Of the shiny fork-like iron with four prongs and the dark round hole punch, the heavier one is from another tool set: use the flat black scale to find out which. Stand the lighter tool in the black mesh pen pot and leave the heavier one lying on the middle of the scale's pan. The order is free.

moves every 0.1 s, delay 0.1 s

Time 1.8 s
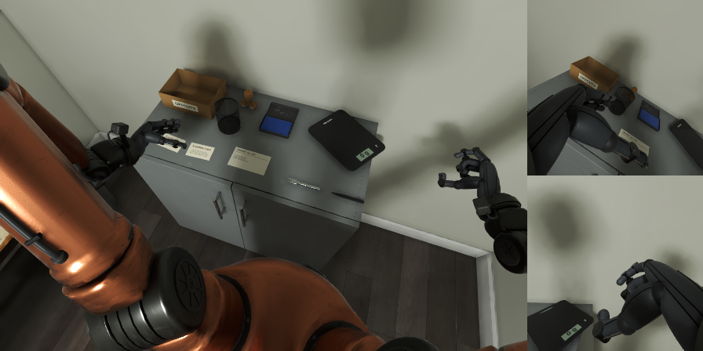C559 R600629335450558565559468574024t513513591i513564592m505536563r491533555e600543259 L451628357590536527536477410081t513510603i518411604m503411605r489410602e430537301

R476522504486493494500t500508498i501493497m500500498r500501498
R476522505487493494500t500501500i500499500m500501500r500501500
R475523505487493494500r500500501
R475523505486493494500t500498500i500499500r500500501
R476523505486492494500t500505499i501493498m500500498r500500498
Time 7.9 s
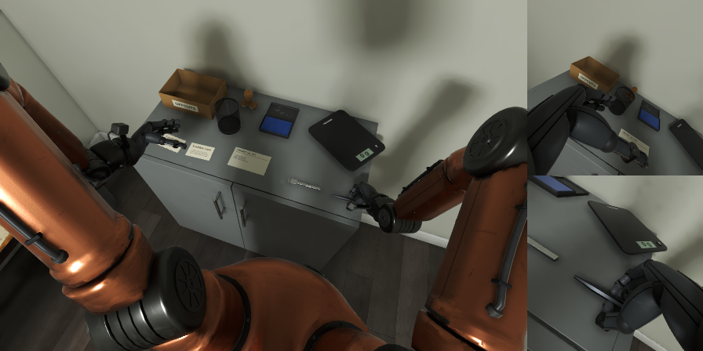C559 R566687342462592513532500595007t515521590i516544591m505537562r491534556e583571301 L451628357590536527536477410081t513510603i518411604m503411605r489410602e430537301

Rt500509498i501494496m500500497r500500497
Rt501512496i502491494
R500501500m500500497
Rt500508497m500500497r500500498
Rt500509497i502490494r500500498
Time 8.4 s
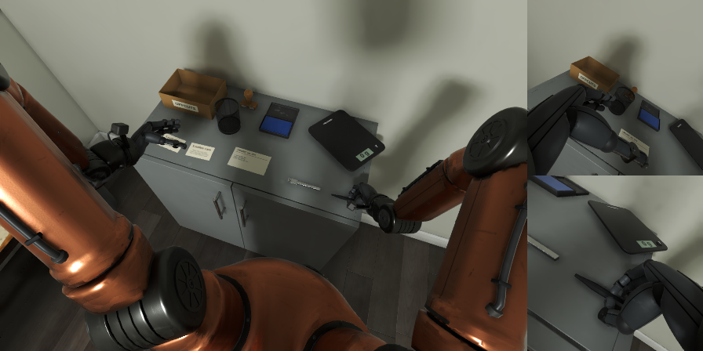C559 R566687342462592513532500595001t515526589i516543591m505537559r491534553e583571301 L451628357590536527536477410081t513510603i518411604m503411605r489410602e430537302

R500500500m500500497r500500498
R500497501t500508496r500500498
R500492502m500500497r500500498
R500483506t500505497i501492495r500501498
R500476511t500502499i501495497m500500498r500501498
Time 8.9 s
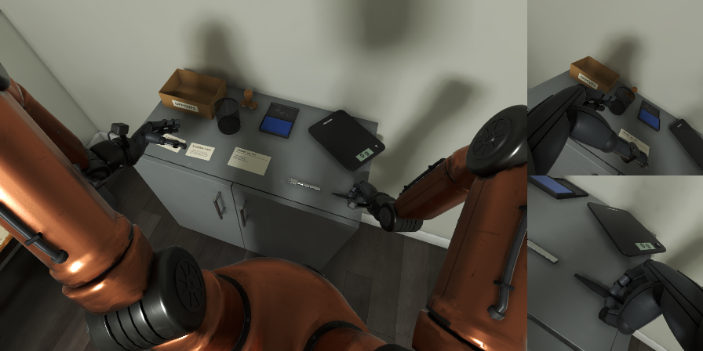C559 R566684342462592513532500595001t515526590i516543591m506537555r491534550e583570301 L451629357590536527536477410081t513510603i518411604m503411605r489410602e430537301

R500473523m500501498r500501498
R500474535500501500500
R501481544r500501499
R501490549500501500500
R501497551500502500500
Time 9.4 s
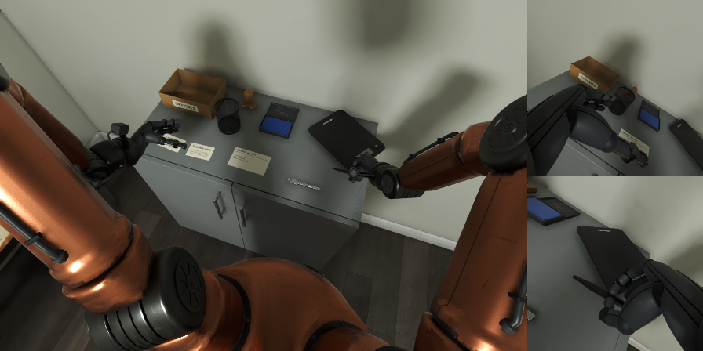C559 R567672363462592513533500594002t515526591i517543592m506538553r491536547e580563299 L452628357590536527536477410081t513510603i518411604m503411605r489410602e430537302

R500499552t500503498
R500500552t500504497i501493495
R501501550501501500500t500505497i501492495
R501502543501502500500t501506497i502491494
R500504536t501507496i502490493
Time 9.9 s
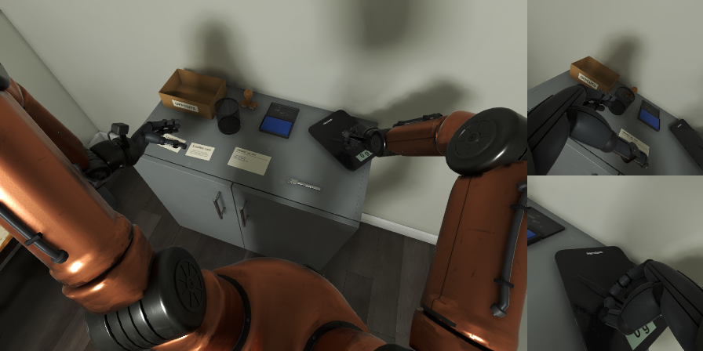C559 R567672388462591514535500593002t515526590i516543592m506538553r491536547e580574304 L451628357590536527536477410081t513510603i518411604m503411605r489410602e430537301

R500505525t501508495i503489492
R500506515
R500503507t500507497i502491494
Rt500503498i502494496r500500499
R500499500t499502499i501495497
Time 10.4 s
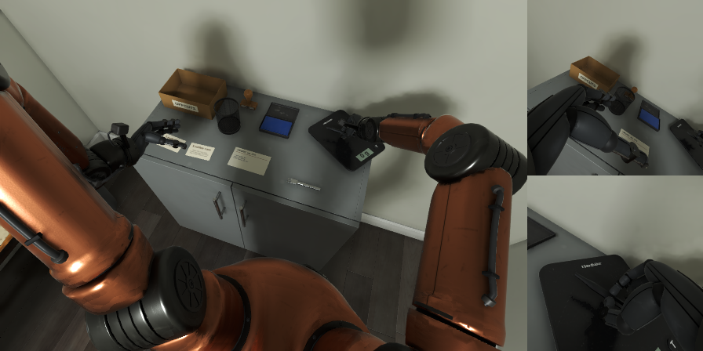C559 R567675398462591515536500593002t515526590i516543592m506538553r491536547e580586307 L451628357590536527536477410081t513510603i518411604m503411605r489410602e430537301

hold
R500500500t501502498i498495496
R502503501500501499500
R505506503
R506509504
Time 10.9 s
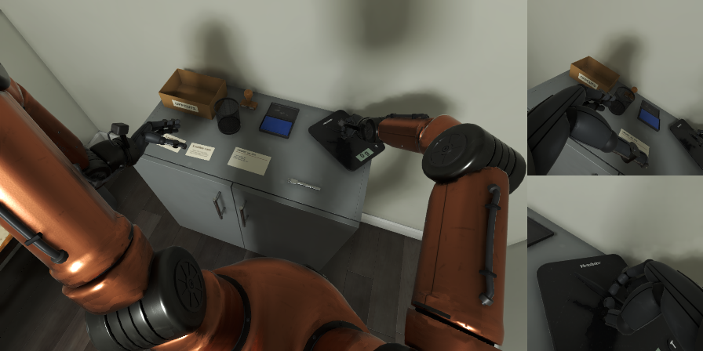C559 R568676398463592515537500593002t515526590i518543592m506538553r491536546e579586308 L451628357590536527536477410081t513510603i518411604m503411605r489410602e430537301

R507512504
R505511504
R503509502
R501506501
R500503500
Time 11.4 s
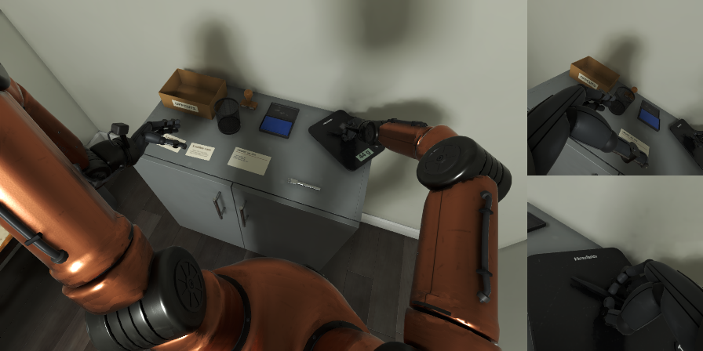C559 R571681400463592515537499593002t515526590i518543592m506538553r491536546e581595308 L451628357590536527536477410081t513510603i518411604m503411605r489410602e430537301

Ri499494496
R500502499499500500500t501504498i500492495
Rt501505498
Rt501506497i502491495
Rt501505498i502493496
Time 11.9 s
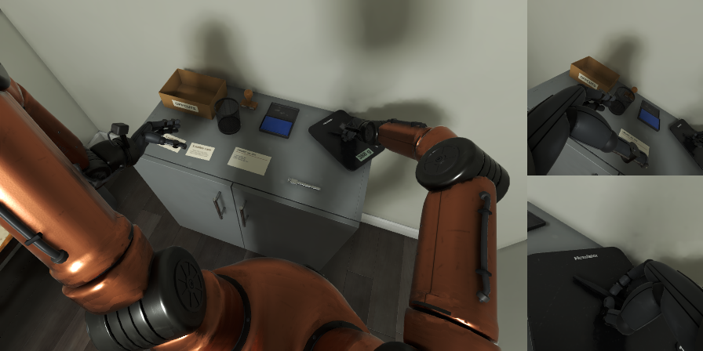C559 R571682400463592515537500593002t515526590i516543591m506538553r491536546e581595308 L451628357590536527536477410081t513510603i518411604m503411605r489410602e430537302

R500501499t500502499i500498498
Rt500499500i500501500
R499500499t500496501i500503500
Rt499494500i499505500
R500499499t499490500i498515500m500499504r500499504
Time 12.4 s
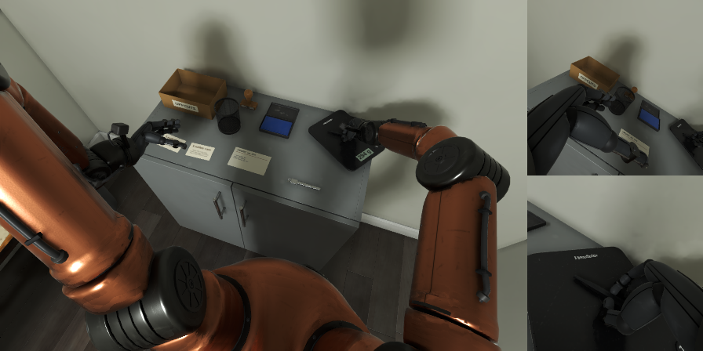C559 R570682400463592515537500593006t515523591i516546591m506538553r491536546e580595308 L451629357590536527536477410081t513510603i518411604m503411605r489410602e430537301

R499498498t498492500i498513500m500500505r500499505
R498493497t499495500i499509500m500500506r500500506
R495488495t500503500i500502500m500500505r500499505
R490486488500500501500t500505499m500500504r500499504
R484485480501499502500t500505500m500499503
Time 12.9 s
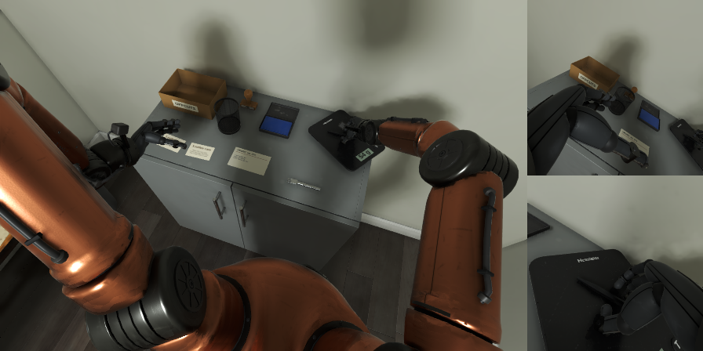C559 R569678398463592515537500593018t514518590i514558591m506537560r491535553e580590308 L451628357590536527536477410081t513510603i518411604m503411605r489410602e430537301

R477488472501499502500
R472492466501499502500
R470495463m500500501r500500501e473468499
R469498462500500502500e472473499
R469499462500499502500e475479499
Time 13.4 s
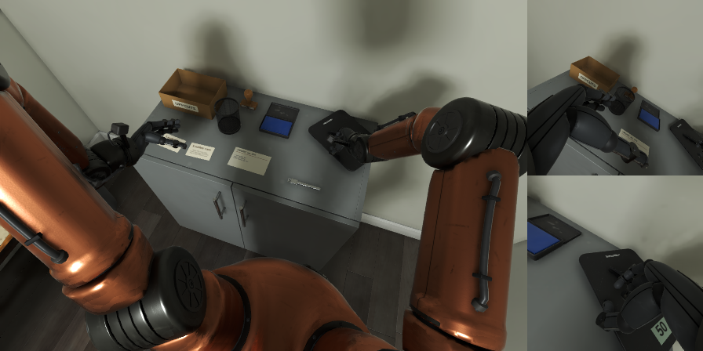C559 R554674381460590516536500593013t514521590i514558591m506536562r491534555e571572307 L451628357590536527536477410081t513510603i518411604m503411605r489410602e430537301

R469500462501499502500e477483498
R469502462501499502500e478488499
R469505463500499502500e480493500
R474507469500499502500e483499502
R479511475
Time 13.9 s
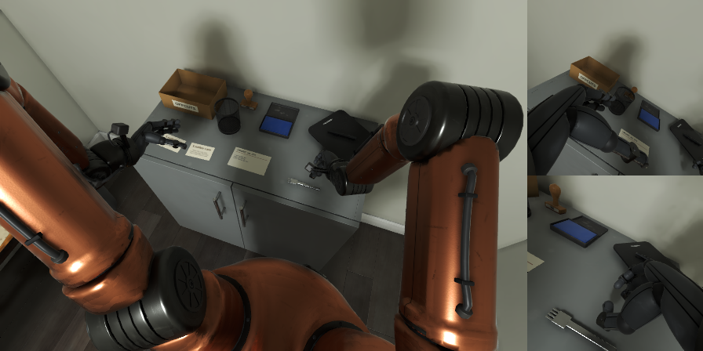C559 R536675359455588516534500594013t514521590i514558591m506537562r491534556e556564307 L452628357590536527536477410081t513510603i518411604m503411605r489410602e430537302

R486512484500499501500
R492510491
R497507495
hold
hold
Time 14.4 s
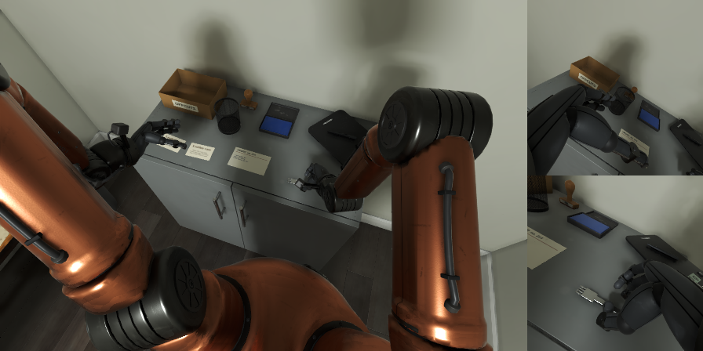C559 R532680354455588516533500594013t514521590i514558591m506537562r491534556e553567308 L451629357590536527536477410081t513510603i518411604m503411605r489410602e430537301

hold
R501505499500499501500
R501511498501498501500
R501514499501498500500
R501512500500498500500
R500509499
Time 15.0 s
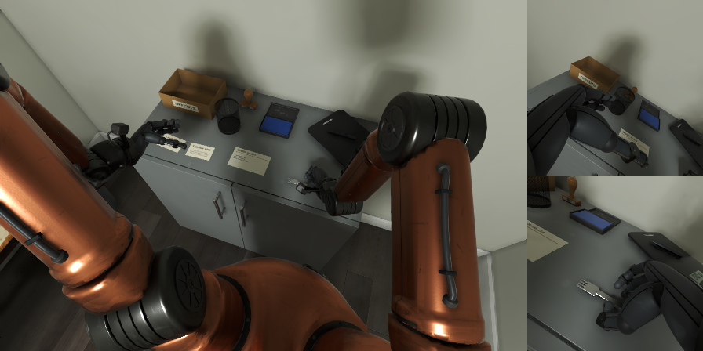C559 R532684354454587516531500595013t514521590i514558591m506537562r491534556e555571310 L451629357590536527536477410081t513510603i518411604m503411605r489410602e430537301

R500505499
hold
hold
R500501500t500504500i500495500
R500502500
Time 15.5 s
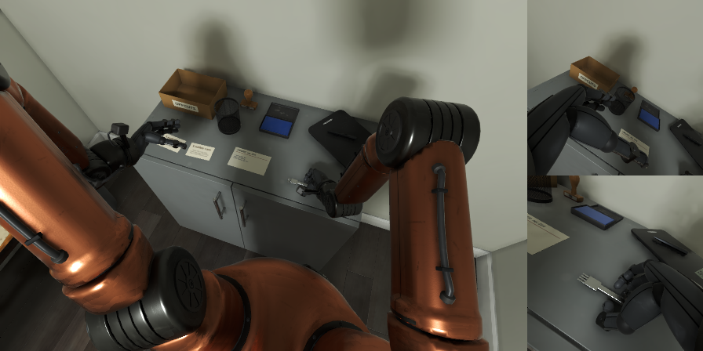C559 R532686354453587515530500595013t514522590i514557591m506537562r491534556e555574311 L451629357590536527536477410081t513510603i518411604m503411605r489410602e430537302

hold
Rt500503500i501496500
Ri501496500
Ri501496501
Rt499497501i500496501
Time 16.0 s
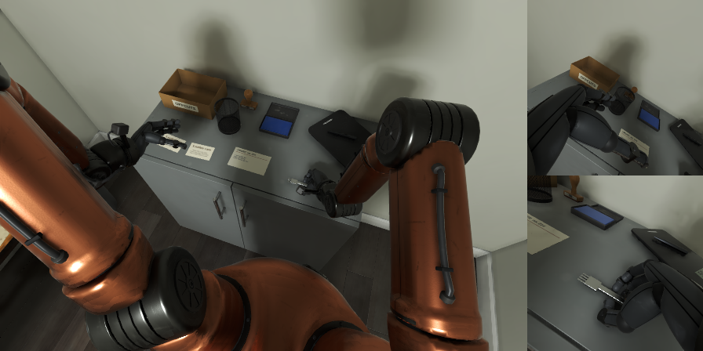C559 R532687354453587515530500595005t515526590i516550591m506537562r491534556e555574311 L451629357590536527536477410081t513510603i518411604m503411605r489410602e430537302

Ri500496501
Ri500495500
Ri500495500
Rt500499500i500499499
Rt500505499i501496498m500500499r500500499
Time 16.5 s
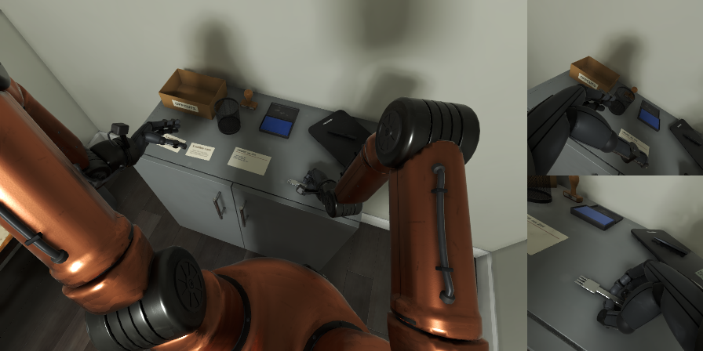C559 R532687354453587515530500595004t515524590i516545592m506537562r491534556e555574311 L451629357590536527536477410081t513510603i518411604m503411605r489410602e430537302

Rt500509497i501493495m500500497r500500497
Rt501511496i502491494
Rm500500497
Rt500511496i502490495m500500497r500500498
R500500500r500500498
R501497500500501500500i502490494m500500497r500500498
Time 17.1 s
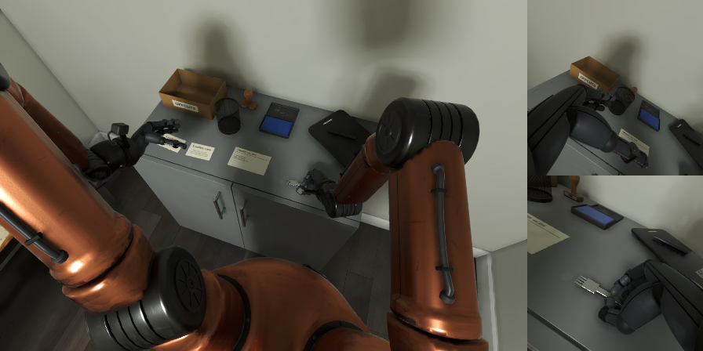C559 R532687354453587515530500595001t515527590i516544591m506537558r491534552e555574311 L451628357590536527536477410081t513510603i518411604m503411605r489410602e430537302

R502492501500503500500r500500498
R503483502500506500500t501509496i502491494m500500497r500500498
R504475502500510500500t501505497i501494496r500500498
R506473504500514500500t501504498i501495497m500500498r500501498
R509475506500516500500m500501498r500501498
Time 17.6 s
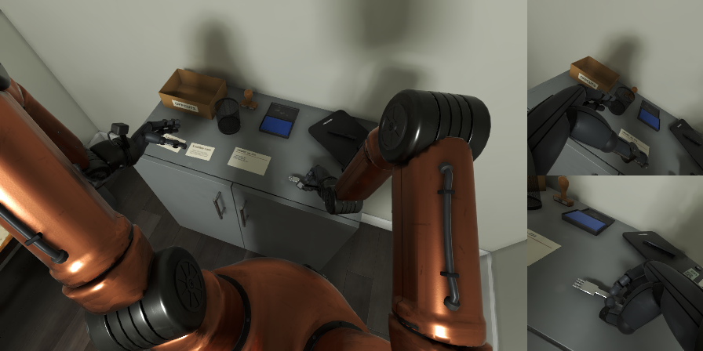C559 R533680354455587519539500592000t515527590i516544592m506537555r492534549e554567308 L451628357590536527536477410081t513510603i518411604m503411605r489410602e430537301

R511482507501518500500
R512489508500519500500r500501499
R513495509500519499500t500505498r500501499e477496498
R513498509500519499500e476500499
R513499509500519500500e478503500
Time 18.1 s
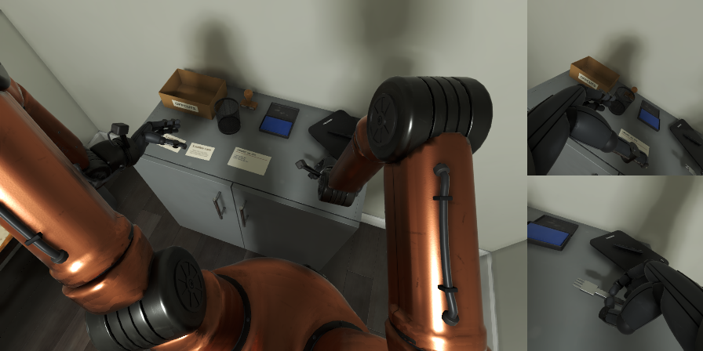C559 R540672359463587533567500574001t515527590i516543592m506538553r491536547e545560305 L451629357590536527536477410081t513510603i518411604m503411605r489410602e430537302

R513499509501519500500e479503500
R513499509500519499500t501504498
R512499509500519499500t501505498i501495496
R512499509500519500500
R513499509500519500500t501504498i501496497
